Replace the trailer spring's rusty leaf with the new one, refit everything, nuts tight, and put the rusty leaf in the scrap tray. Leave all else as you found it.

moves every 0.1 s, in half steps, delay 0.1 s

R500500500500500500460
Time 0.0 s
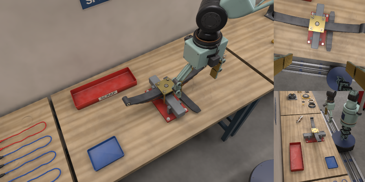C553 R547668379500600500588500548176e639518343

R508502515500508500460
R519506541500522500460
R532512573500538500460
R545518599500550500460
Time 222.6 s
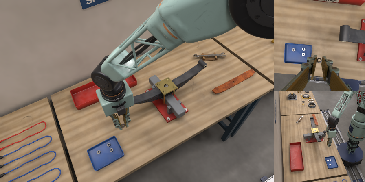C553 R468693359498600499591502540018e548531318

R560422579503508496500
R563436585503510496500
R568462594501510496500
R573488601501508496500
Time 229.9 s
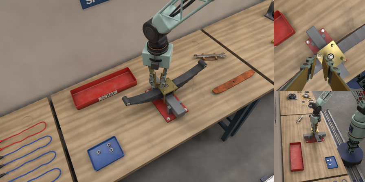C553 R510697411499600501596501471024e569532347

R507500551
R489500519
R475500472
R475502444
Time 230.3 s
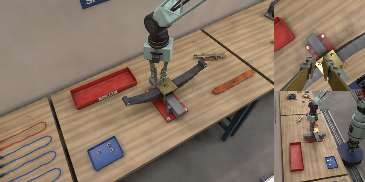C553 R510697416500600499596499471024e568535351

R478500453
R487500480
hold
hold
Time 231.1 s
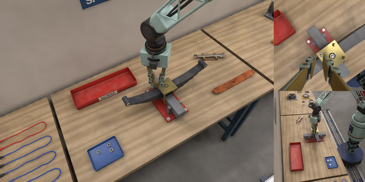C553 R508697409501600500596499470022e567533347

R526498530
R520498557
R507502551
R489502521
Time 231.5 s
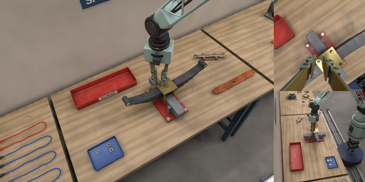C553 R511697418500600499596500471022e570535351

R474500472
R478500442
R491500448
R511500479
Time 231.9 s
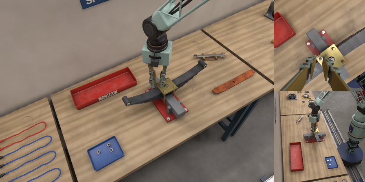C553 R508697410500600500596500471022e568533347

R525500526
R525498556
R512500546
R496500514
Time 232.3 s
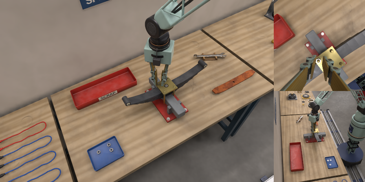C553 R511697417499600499596501471023e570534351

R488502486
R491502479
R496500485
hold
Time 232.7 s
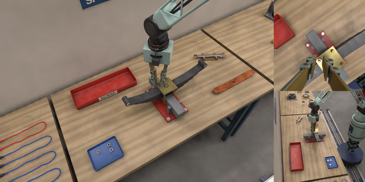C553 R510697414500600500596500471022e569534349

hold
hold
R500474500
R497452495500498500505
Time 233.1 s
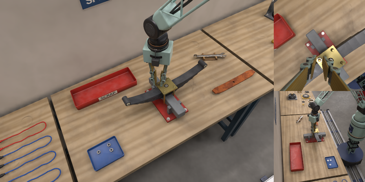C553 R509696414500600500596500471022e569533348

R481442477500492500500
R457450460500486500500
R434460437498478498500
R420466422500472500500
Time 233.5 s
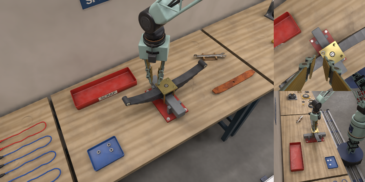C553 R501684406500600500598500481027e569528340

R413474413500470500500
R413478411498468500500
R411484413498468500500
R409494413498468502500
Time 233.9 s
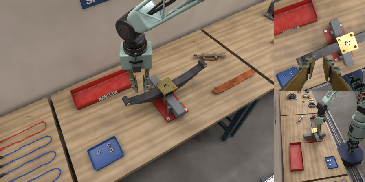C553 R482679387501600501600499504027e560528329

R409502411498468502500
R411510411496470501500
R418532418496472501500
R425558427497474504500
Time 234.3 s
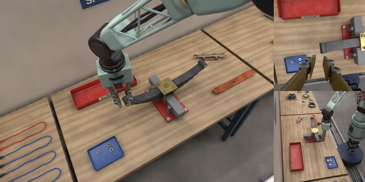C553 R464682369502600501596498526027e549532321

R436586437497476504500
R445600446497480504500
R450606453497482504500
R452606453499484504500
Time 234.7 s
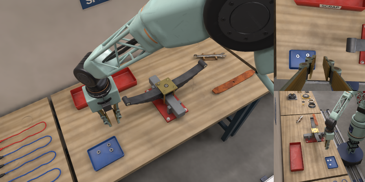C553 R451702356502600500591498541027e534543318

R454602455499484504500
R459596460499486504500
R470574470499490504500
R480548481499492506500
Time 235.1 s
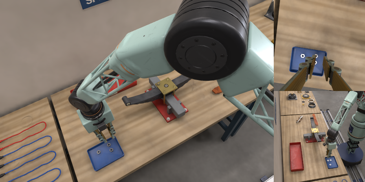C553 R442721347502600500586498551027e521556316

R493522493
hold
R500502500
hold
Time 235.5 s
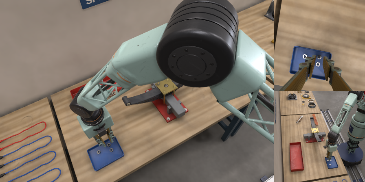C553 R441724346500600500585500552027e520557316

hold
hold
R500522502
R500544502
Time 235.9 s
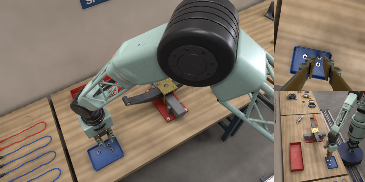C553 R441725346500600500585500552027e519558317

R500548500
R500534500
R500520500
R500512500500500500472
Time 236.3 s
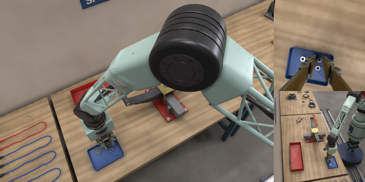C553 R441734347500600500585500552027e516563318

hold
hold
hold
hold
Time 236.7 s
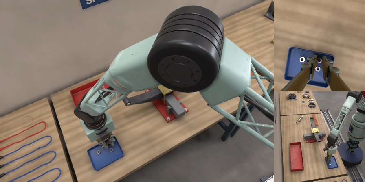C553 R441734346500600500585500552018e516563318

hold
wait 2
R500478500
R502456500
R506440503
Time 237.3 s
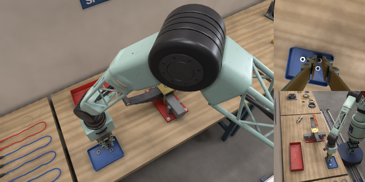C553 R441729346500600500585500552018e518560317

R513440510
R529426522
R548410535
R559398542
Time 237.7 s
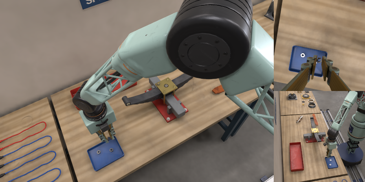C553 R445716350499600500585501552018e524552317

R566396545
R568394548
R570398550
R577410555
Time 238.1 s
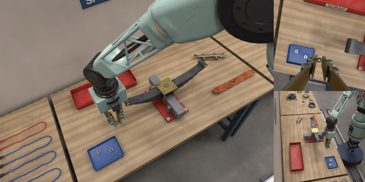C553 R462691361498600500585502552018e546533319

R588428562
R599454570
R607474575
R609496577
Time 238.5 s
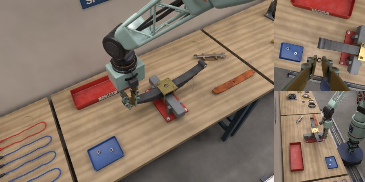C553 R482680375498600499585502552018e562524323

R611510576
R611518578
R611522578
R611524576
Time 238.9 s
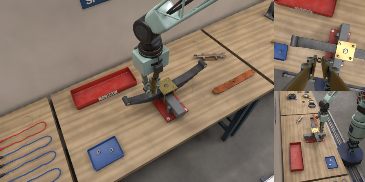C553 R506682391498600499585502552018e574522331

R607524575
R599524570
R587526560
R555534538
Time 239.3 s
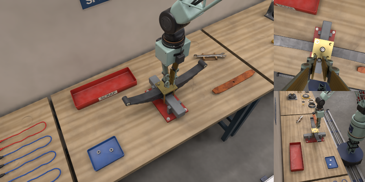C553 R527687406498600498585502552018e583522340

R524536515
R503526505
R500510500
hold
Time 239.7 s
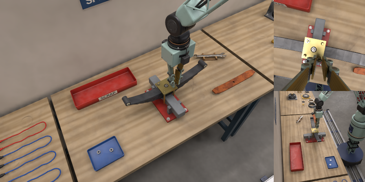C553 R530692408500600500585500552018e582524343

hold
R500508500
R500516502
R500522502
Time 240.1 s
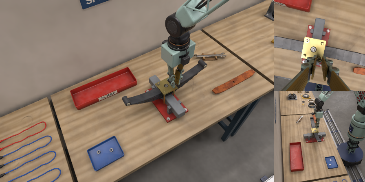C553 R530694408500600500585500552018e581524344

R500518500
R500510500
hold
hold
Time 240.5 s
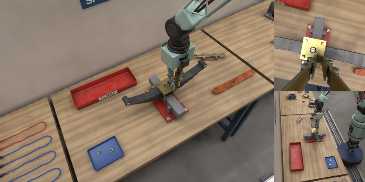C553 R530696408500600500585500552018e580525345

R500502500500530500500
R500502500500562500500
R500502500500576500500
R500502500500576500500
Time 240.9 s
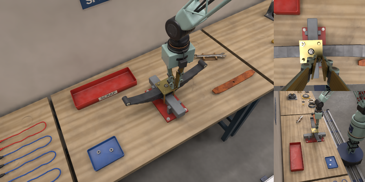C553 R530696408500600500598500518018e580525345

R500502500500574500500
R500502500500570500510
R500502500500544500505
R500502500500516500500
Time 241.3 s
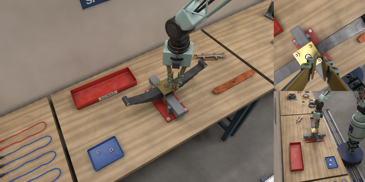C553 R530696408500600500596500472024e580525345

hold
R498500498
R495502489
R495504477
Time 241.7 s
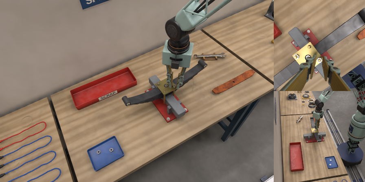C553 R530697407500600500596500471023e580525345

R499502476
R508500487
R517500524
R521500555
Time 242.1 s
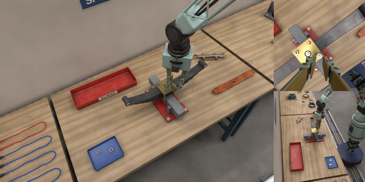C553 R530697405500600501596501471024e580524344

R507502551
R487502520
R475500474
R477500444
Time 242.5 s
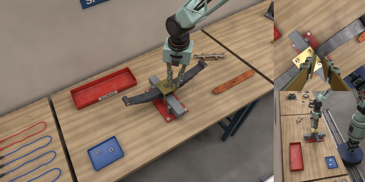C553 R530697410500600499596500471025e580527347

R493498451
R513498480
R527500526
R522500558
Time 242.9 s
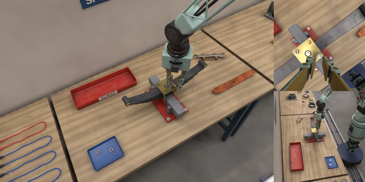C553 R530697405500600501596501471025e580524344

R507502551
R487500520
R475500472
R476500442
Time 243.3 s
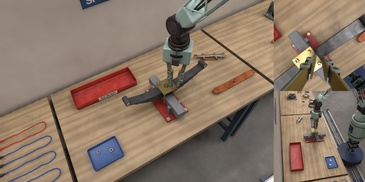C553 R530697410500600499596500471025e580527347

R493498451
R511498479
R526500528
R522502558
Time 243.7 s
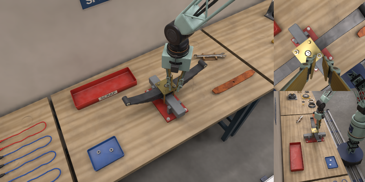C553 R530697405500600501596501471024e580524344

R509502552
R487500520
R475500474
R478500442
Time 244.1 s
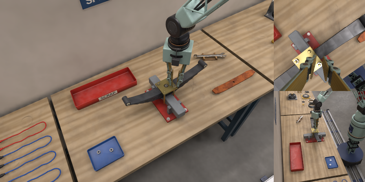C553 R530697410500600499596499471025e580527347

R493500449
R511500479
R525500528
R522500558
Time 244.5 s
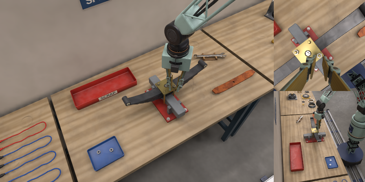C553 R530697405500600501596501471025e580525344

R509500552
R487500520
R475500472
R476500442
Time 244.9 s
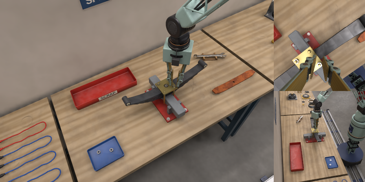C553 R530697410500600499596500471024e580527347

R493500449
R513500480
R525500528
R524498558
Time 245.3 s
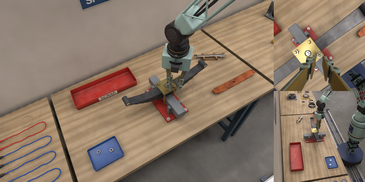C553 R530697405499600501596501471025e580525344

R520500549
R511500520
hold
hold
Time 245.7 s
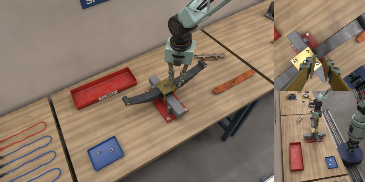C553 R532697412499600500596501471024e582526348

R490500501
R478500497
R472500470
R478500442
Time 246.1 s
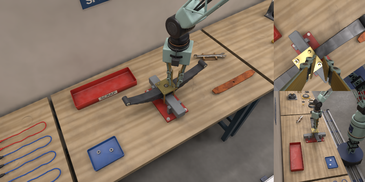C553 R530697410500600500596499471025e580527347

R493500451
R513500482
R527500526
R522500558
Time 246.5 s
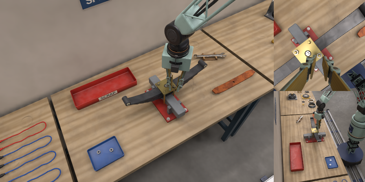C553 R530697405500600501596501471025e580525344

R507502551
R487502520
R475498474
R477500444
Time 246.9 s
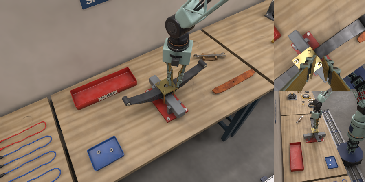C553 R530697410500600500596500471025e580527347

R488498454
R502500486
R510500514
R509500519
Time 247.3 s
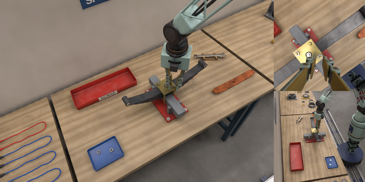C553 R529697406501600501596500471023e579525344

R504500515
hold
hold
R500500500
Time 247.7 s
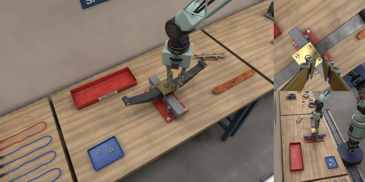C553 R530697408500600500596500471023e580526345

R500500500500496500500
R500502500500480500500
R500502500500462500500
R500502500500452500500
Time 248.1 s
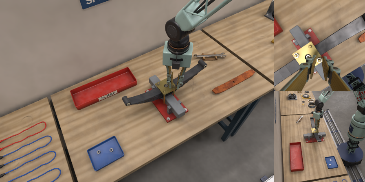C553 R530698408500600500599500485023e580526346

R500502500500454500476
R500502500500472500500
R500500500500490500500
hold
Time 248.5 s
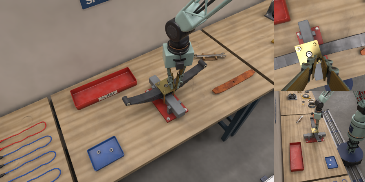C553 R530698408500600500600500508016e580526346

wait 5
R500498500
hold
hold
R500498500500526500500
R500498500500550500500
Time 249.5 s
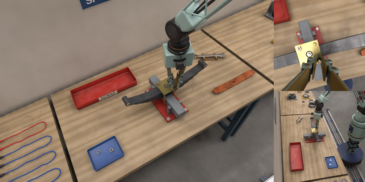C553 R530698408500600500600500501016e580526346

R500498500500562500500
R500498500500558500500
R500498500500536500500
R500498500500514500500
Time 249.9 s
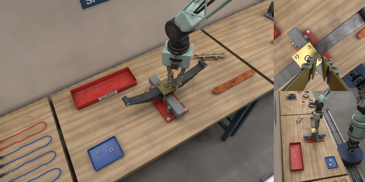C553 R530698408500600500594500465016e580526346

hold
hold
R500498500500536500500
R500498500500568500500
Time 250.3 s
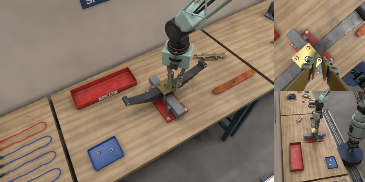C553 R530698408500600500589500455017e580526346

R500498500500558500500
R500498500500526500500
hold
hold
